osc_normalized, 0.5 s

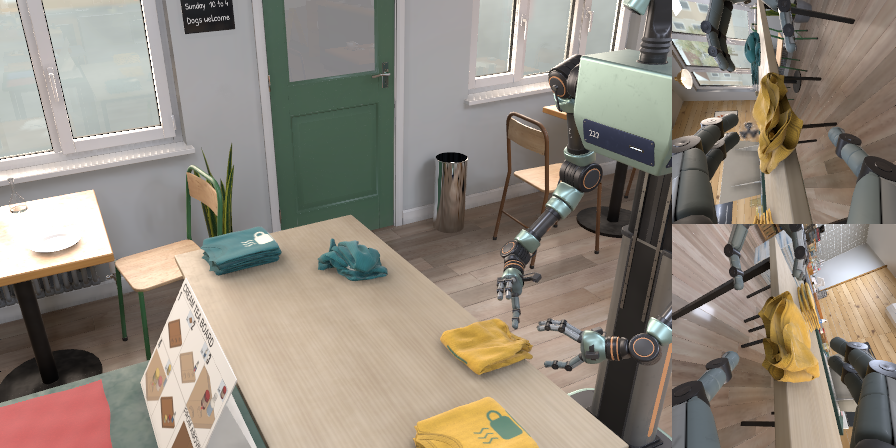R 344 -77 33, 63 73 -24, 39 -3 92, 100, tips 0 -59 145, 12 58 146, -12 58 147. L 340 76 11, 61 -75 -24, -14 20 -97, 99, tips 0 59 146, 12 -58 147, -12 -58 147. Base. Camera 1360 1100 1035, -35 -83 -43, -92 40 -4

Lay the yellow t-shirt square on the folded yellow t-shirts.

[0.026, 0.111, -0.162, -0.097, -0.065, -0.129, -0.59, 0.000, 0.000, 0.000, 0.000, 0.000, 0.000, 0.000, 0.000, 0.000, 0.041, -0.082, -0.046, -0.196, 0.244, 0.301, -0.58, 0.000, 0.000, 0.000, 0.000, 0.000, 0.000, 0.000, 0.000, 0.000, 0.000, 0.000, 0.000]
